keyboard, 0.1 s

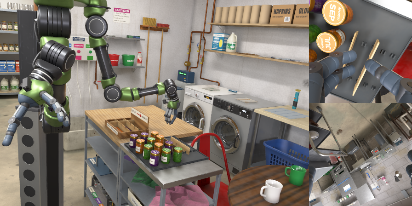R -265 245 607, 30 57 -76, 90 -43 4, 126, tips 0 -75 146, 12 74 147, -12 74 147. L 147 537 1632, -9 99 -8, 68 12 72, 12, tips 0 15 145, 12 -14 147, -12 -14 147. Base. Camera 1549, 2 25 97, 100 -8 0

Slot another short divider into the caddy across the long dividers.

L> d14 f15 s11 e3
